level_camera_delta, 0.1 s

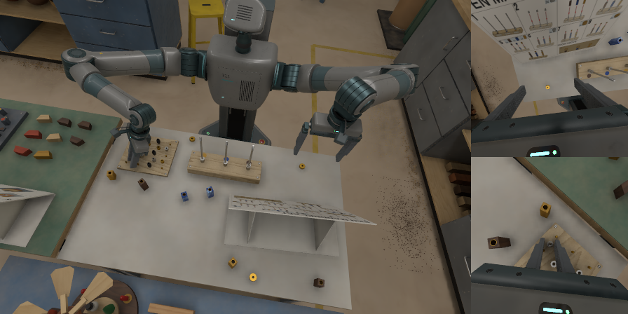R -360 907 512, -35 92 -17, -45 0 89, 26. L 313 669 431, 0 100 0, -99 0 15, 128. Base. Camera 1756, 6 85 52, 100 -7 0

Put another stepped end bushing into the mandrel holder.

R500500501500500500474 B500500500
